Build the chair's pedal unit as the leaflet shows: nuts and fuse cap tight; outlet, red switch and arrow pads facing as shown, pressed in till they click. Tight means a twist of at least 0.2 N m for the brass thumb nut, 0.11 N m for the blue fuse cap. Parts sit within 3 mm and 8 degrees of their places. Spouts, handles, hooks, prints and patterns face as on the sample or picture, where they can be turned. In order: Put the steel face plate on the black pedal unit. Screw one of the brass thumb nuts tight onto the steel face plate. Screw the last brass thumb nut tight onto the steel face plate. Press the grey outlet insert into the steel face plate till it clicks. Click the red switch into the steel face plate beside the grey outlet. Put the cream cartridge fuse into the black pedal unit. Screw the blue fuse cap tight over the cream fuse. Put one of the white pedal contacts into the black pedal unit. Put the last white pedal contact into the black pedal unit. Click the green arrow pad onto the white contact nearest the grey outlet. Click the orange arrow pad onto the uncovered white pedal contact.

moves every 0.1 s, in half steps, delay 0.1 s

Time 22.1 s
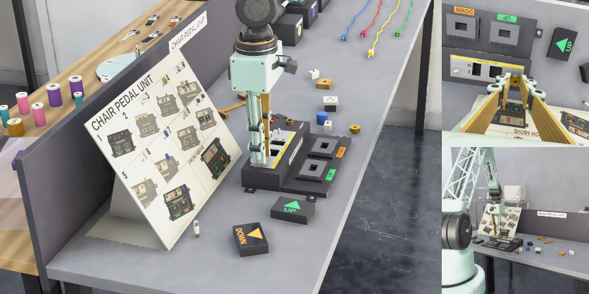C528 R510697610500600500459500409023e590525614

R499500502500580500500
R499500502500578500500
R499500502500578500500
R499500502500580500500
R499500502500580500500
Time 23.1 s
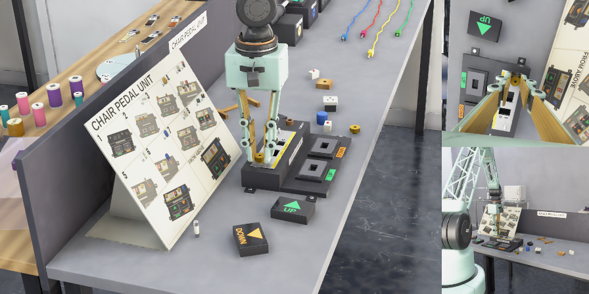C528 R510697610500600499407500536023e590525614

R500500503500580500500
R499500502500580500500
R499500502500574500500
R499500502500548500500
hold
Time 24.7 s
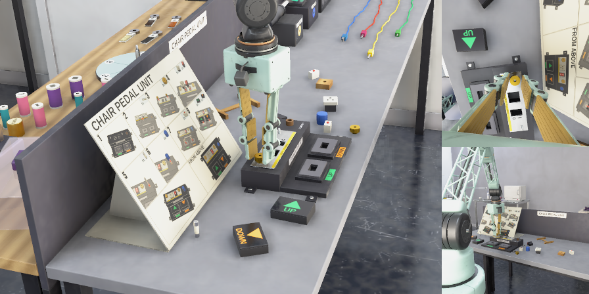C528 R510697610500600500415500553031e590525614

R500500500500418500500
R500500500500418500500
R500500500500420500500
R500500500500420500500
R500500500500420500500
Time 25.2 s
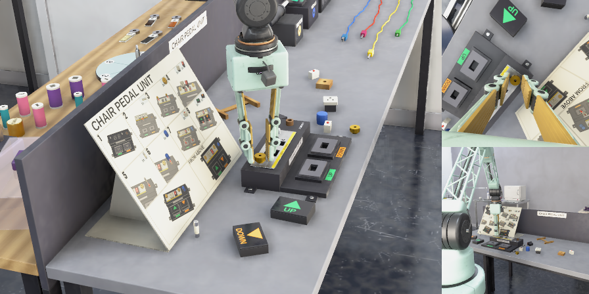C528 R510697610500600500402500478031e590525615

R500500500500418500500
R500500500500418500500
R500500500500420500500
R500500500500420500500
R500500500500418500500
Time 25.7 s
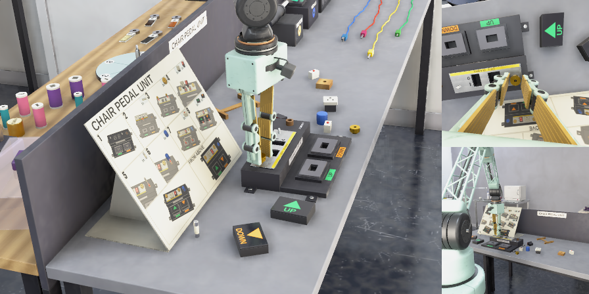C528 R510697610500600500446499416031e590525615

R500500500500418500500
R500500500500420500500
R500500500500420500500
R500500500500420500500
R500500500502420501500
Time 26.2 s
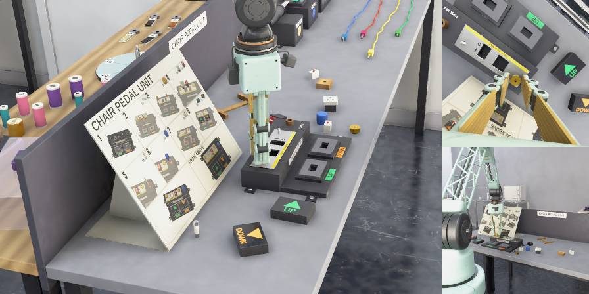C528 R510697610500600499520499402031e590525615

R500500500502418501500
R500500500500418500500
R500500500500420500500
R500500500500420500500
R500498500500420500500
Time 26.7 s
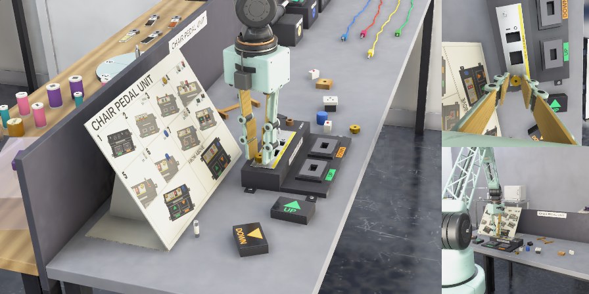C528 R510697610500600500587500451032e590525614

R500500500500420500500
R500500500500418500500
R500500500500418500500
R500500500500420500500
R500500500500420500500
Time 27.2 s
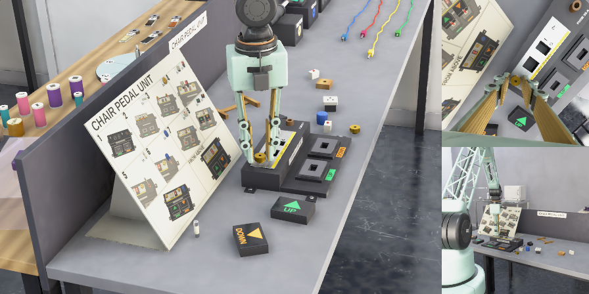C528 R510697610500600500598500519031e590525614

R500500500500420500500
R500500500500446500500
hold
hold
R500500500500504500468
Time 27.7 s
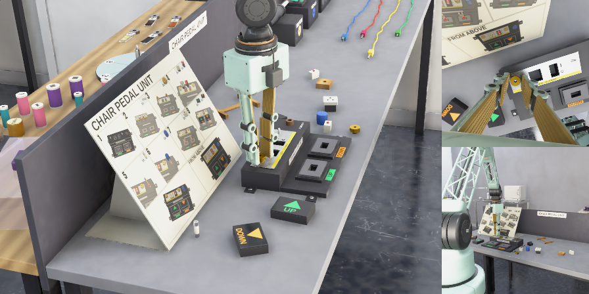C528 R510697610500600500574500568032e590525614

R500500500500510500500
R500500500500526500500
R500500500500546500500
R500500500500564500500
R500500500500576500500
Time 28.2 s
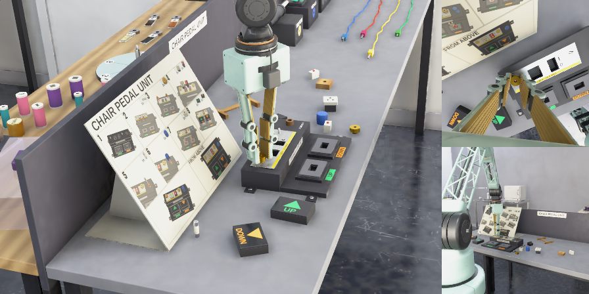C528 R510697610500600500586500552022e590525614

R500500500500580500500
R500500500500582500500
R500500500500582500500
R500500500500582500500
R500500500500580500500
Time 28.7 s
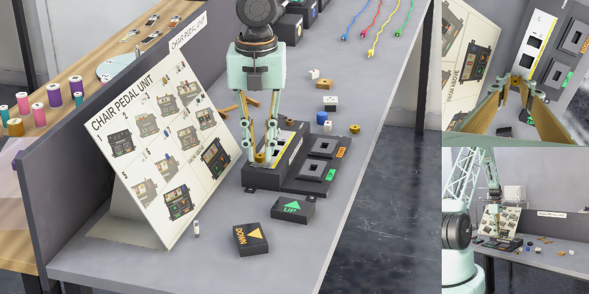C528 R510697610500600500598500479022e590525614

R500500500500580500500
R500500500500582500500
R497500500500582500500
R497500500500582500500
R499500502500580500500
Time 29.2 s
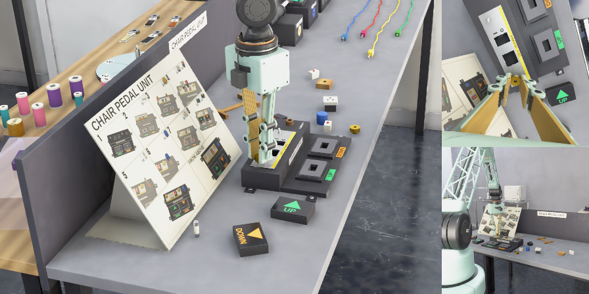C528 R510697610500600500548500412022e590525614

R499500502500580500500
R499500502500582500500
R499500502500582500500
R499500502500580500500
R499500502500580500500
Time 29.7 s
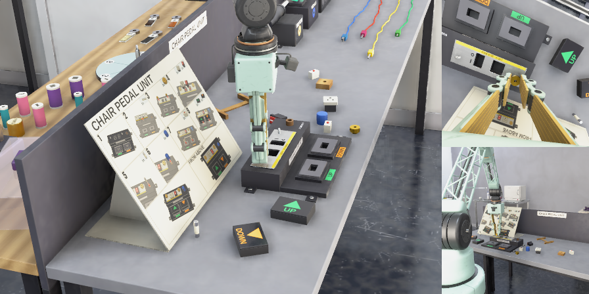C528 R510697610500600500480500402022e590525615

R499500502502582501500
R499500502500582500500
R499500502500580500500
R499500502500580500500
R499500502502582501500
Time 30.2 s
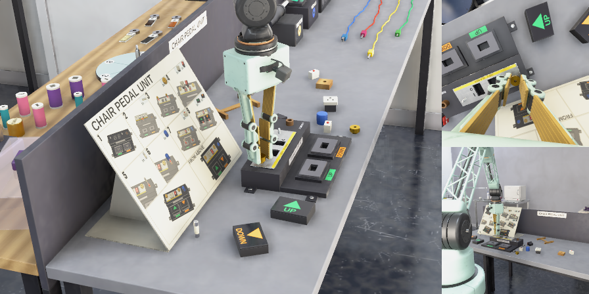C528 R510697610500600499413500450022e590525615

R499500502500582500500
R499500502500580500500
R499500502500580500500
R499500502500582500500
R499500502500582500500
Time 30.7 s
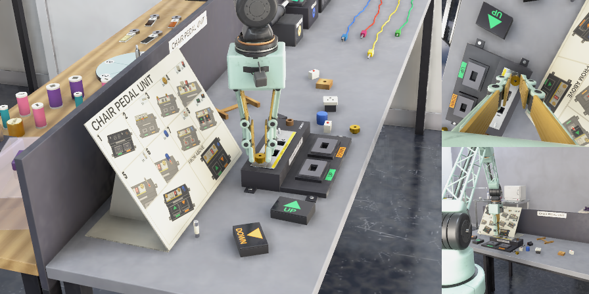C528 R510697610500600499403500525022e590525615

R499500502500580500500
R499500502500580500500
R499500502500582500500
R499500502500580500500
R499500502500554500500
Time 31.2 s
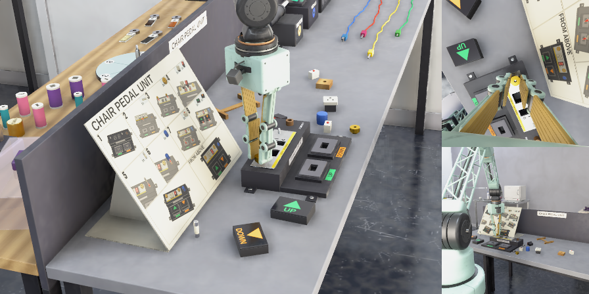C528 R510697610500600499443500582022e590525615

hold
hold
R500500500500500500500
hold
hold
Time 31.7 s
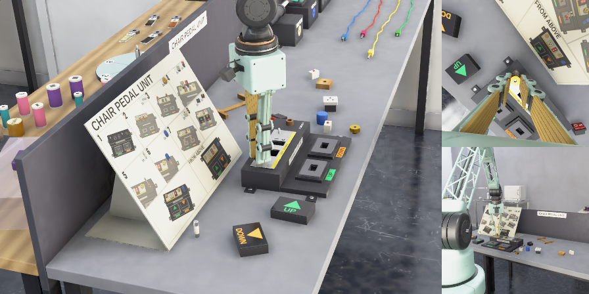C528 R510697610500600499464500593022e590525615

hold
R500500500500498500510
R500500500500496500500
R500500500500492500500
R499500502500474500500
R500500500500454500500
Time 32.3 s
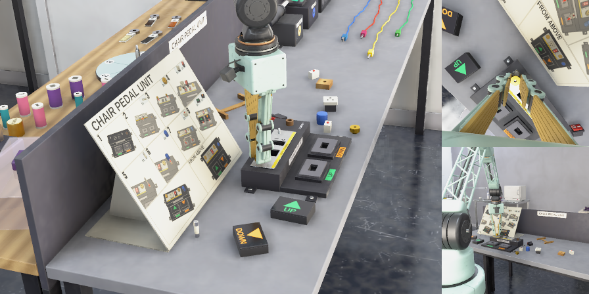C528 R510697610500600500455500589022e590525615

R500500500500436500500
R500500500500424500500
R500500500500418500500
R500500500500418500500
R500500500500418500500
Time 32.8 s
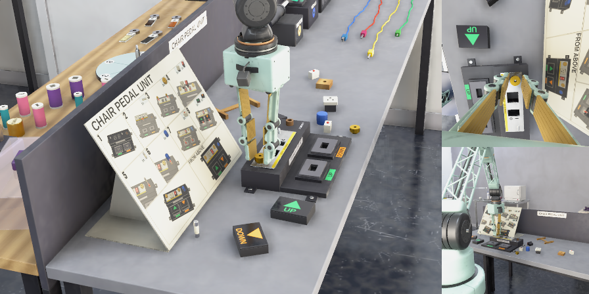C528 R510697610500600499411500546032e590525615

R500500500500420500500
R500500500500420500500
R500500500500418500500
R500500500500418500500
R500500500500418500500
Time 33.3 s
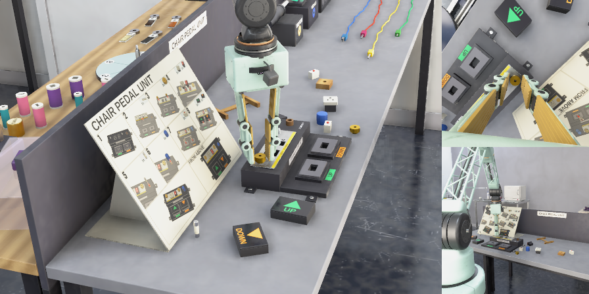C528 R510697610500600500405500470032e589526614

R500500500500420500500
R500500500500420500500
R500500500500418500500
R500500500500418500500
R500500500500418500500
